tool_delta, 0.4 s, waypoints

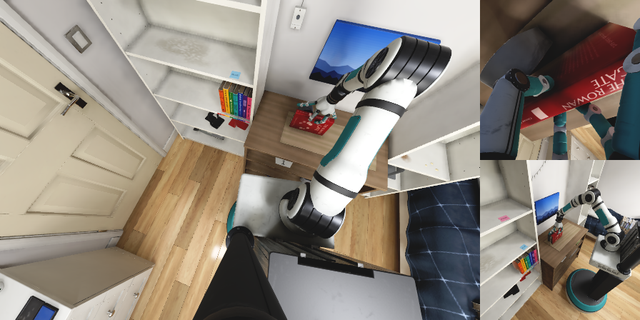R 426 767 560, -13 99 4, -32 0 -95, 36, tips 0 -26 146, 113 -36 129, 15 21 147, -15 21 147, -109 -35 132. Base. Camera 905, 0 93 36, 100 0 0

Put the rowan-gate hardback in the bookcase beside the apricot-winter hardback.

R499500500500500501479t500521488i496502503m488484490r512484490l501500501 B500500500
